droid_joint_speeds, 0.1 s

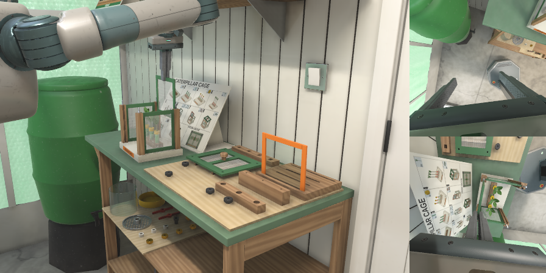R joints 106 32 -97 91 -79 78 -4, 683 -125 301, 15 16 -98, -88 47 -5, 5. L joints 109 79 -83 128 -70 108 -127, 397 420 338, 0 0 -100, 0 -100 0, 128. Torso joints 788. Base. Camera -484 -1012 456, 83 50 -26, 52 -86 0

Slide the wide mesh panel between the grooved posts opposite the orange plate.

[-0.16, 0.02, -0.05, 0.07, -0.15, -0.14, 0.05, 1.00, 0.00, 0.00, 0.00, 0.00, 0.00, 0.00, 0.00, 0.00, 0.000, 0.000, 0.000, 0.00]
